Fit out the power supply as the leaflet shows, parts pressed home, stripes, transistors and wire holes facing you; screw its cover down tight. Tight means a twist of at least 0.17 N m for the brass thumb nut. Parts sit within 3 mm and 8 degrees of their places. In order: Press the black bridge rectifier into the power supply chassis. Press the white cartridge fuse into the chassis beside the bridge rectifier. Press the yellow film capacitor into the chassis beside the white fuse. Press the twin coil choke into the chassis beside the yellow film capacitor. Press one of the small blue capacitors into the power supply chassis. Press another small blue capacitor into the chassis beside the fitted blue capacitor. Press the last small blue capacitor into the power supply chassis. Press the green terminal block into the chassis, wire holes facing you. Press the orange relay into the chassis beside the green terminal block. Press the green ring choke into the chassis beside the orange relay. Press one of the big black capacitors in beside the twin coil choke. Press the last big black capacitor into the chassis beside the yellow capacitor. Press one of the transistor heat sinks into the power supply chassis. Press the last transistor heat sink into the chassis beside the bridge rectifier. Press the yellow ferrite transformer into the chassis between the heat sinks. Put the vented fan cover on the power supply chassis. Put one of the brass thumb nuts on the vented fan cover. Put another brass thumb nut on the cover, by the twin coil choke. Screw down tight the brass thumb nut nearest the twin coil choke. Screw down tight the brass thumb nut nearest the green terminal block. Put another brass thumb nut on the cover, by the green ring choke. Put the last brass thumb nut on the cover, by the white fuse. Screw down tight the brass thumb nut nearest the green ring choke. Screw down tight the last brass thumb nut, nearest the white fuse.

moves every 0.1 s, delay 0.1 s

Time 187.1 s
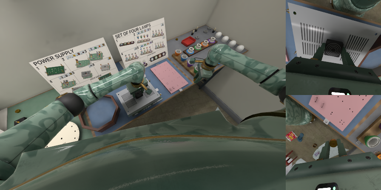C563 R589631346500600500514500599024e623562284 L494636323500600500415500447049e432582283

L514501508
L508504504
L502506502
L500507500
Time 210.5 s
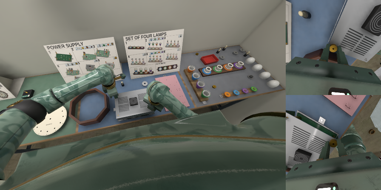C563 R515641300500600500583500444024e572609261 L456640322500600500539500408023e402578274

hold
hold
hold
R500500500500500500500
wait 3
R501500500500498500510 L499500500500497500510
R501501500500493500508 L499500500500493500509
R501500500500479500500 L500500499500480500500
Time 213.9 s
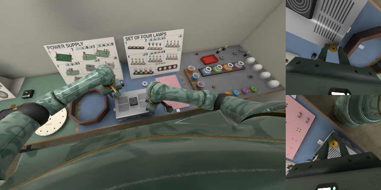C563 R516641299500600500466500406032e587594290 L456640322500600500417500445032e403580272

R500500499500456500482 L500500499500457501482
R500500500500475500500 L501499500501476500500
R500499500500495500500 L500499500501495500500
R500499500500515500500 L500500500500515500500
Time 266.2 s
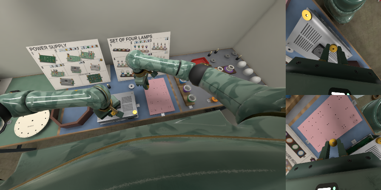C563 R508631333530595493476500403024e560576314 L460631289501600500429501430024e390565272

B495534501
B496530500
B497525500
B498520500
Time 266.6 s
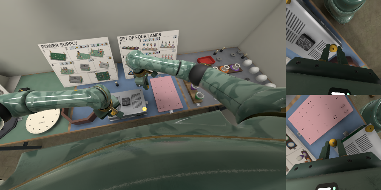C563 R508631333530595493476500403024e560576314 L460631289501600500429501430024e390565273

B498515500
B498510500
hold
hold
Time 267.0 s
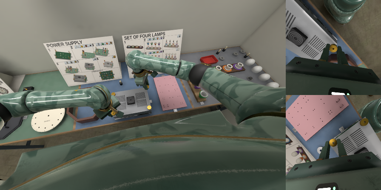C563 R508631333530595493476500403024e560576314 L460631289501600500429501430024e390565272

hold
hold
hold
R497503501 L499503501
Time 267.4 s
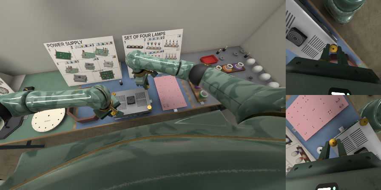C563 R508631332530595493476500403024e560576314 L460631289501600500429501430024e390565272

R495508503 L498508504
R494513504500500499500 L497513506
R493516505500500499500 L496515505
R495515503 L498514503
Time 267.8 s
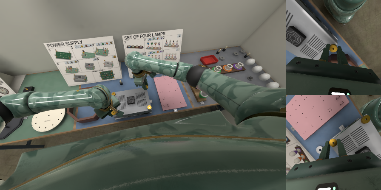C563 R506634334530595492476500403024e557578313 L459634290500600500429500430024e390566271

R498512501 L499511501
R500509500 L500508500500500501500
R500507499 L500506499
hold
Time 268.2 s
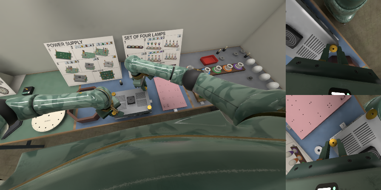C563 R505639335531595492476500403024e554580311 L458639291500600500429500430024e391569270

L500501500
hold
hold
R500501499500500500510
R500501499500500500508
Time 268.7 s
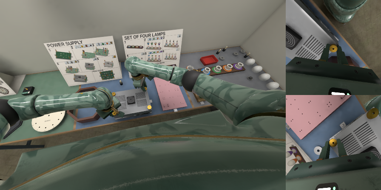C563 R505640335531595493476500403024e554581310 L459640291500600500429500430024e391569270

hold
hold
R501501500502500509500
R501502500506500526500
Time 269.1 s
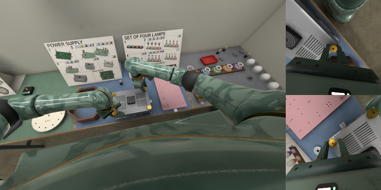C563 R505640334531595493476500403032e554581310 L459640291500600500429500430024e391569270

R501500500507501529482 L500501500500501500500
R502498501505502517500 L500501500500502500500
R500498500502511506500 L500500500500510500500
R500498500500525501500 L500500500500523500500
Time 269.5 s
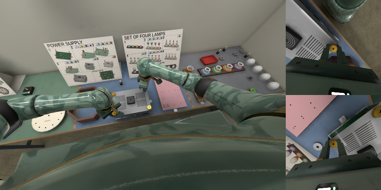C563 R504641335501600500475500403024e569587304 L458640291500600500428500431024e390569270

R500498500500539500500e497503497 L500500500500537500500
R500498500500551500500 L500500500500548500500
R500498500500558500500 L500500500499555500500
R500498500499560500500 L500500500499557500500
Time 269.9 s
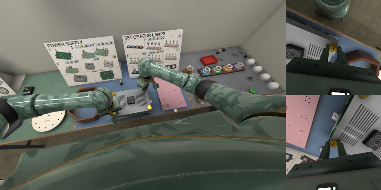C563 R505641334500600500430500428024e570588303 L459640291500600500404500472024e391568271

R500498501499560500500e497504497 L500500500500557500500
R500499501500561500500 L500500500500557500500
R501499501500561500500 L500500500499557500500
R501499501500561500500 L501500500499557500500
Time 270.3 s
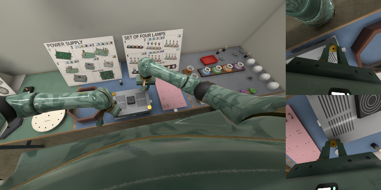C563 R505641334500600500400500506024e569590302 L459640291500600500414500551024e391567272

R501499501500561500500e497505495 L501500500499557500500
R501499501500560500500 L501500500500557500500
R501499501500560500500 L501500500499557499500
R501499500500560500500e496505494 L501500500499557500500
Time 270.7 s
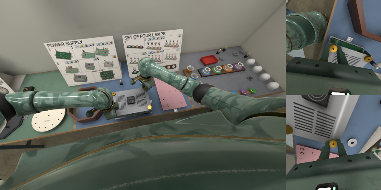C563 R505641334500600500441500581024e568592300 L459640291500600500479499598024e391565274

R502499500500561500500 L501500500500558500500
R502499500499561500500 L500500500500558500500
R502499500499560500500 L500500500499556500500
R502499500499560500500e493506493 L500500500499557500500
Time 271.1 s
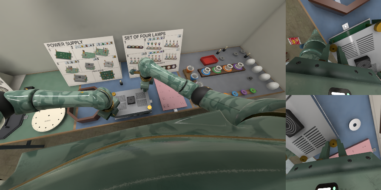C563 R505641335500600500524500597024e567594297 L459640291500600500558500581024e392563275

R502499500499560500500 L500500500500557500500
R502499500499560500500 L500500500500557500500
R501499499499561500500 L500500500500557500500
R501499499499561500500e491508490 L500500500500557500500
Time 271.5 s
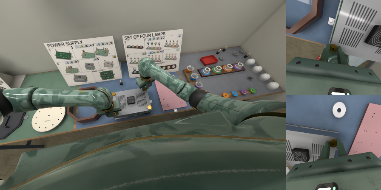C563 R504641335500600500589500545024e564596294 L459640291500600500599500513024e392561276

R501499499500556500500 L500500500500557500500
R501499499500549500500 L500500500500557500500
R501499499499535500500 L500500500500557500500
R501499499499517500500 L500500500499557500500
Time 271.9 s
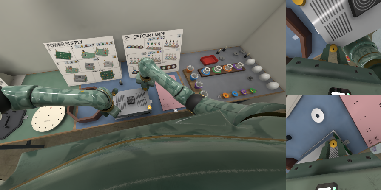C563 R505641335500600500594500467024e561599290 L459640291500600500577500436024e392559278

L500500500499553500500
L500500500500547500500
L500500500500533500500
L500500500500517500500
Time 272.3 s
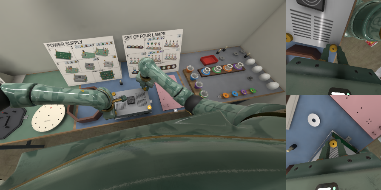C563 R505641335500600500588500453024e560599290 L459640291500600500512500401024e393557279

R501499499500500499500
hold
hold
hold
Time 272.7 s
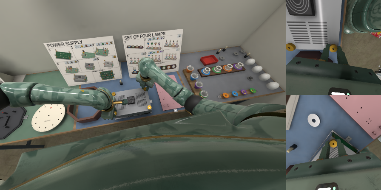C563 R505641335500600500588500452024e560599290 L459640291500600500497500400024e393557279

R501499499500497500510 L500500500500497500510
R501499499500493500509 L500500500500493500508
R500500499500479500500 L501499499500480500500
R500500500500465499500 L500498499500465500500
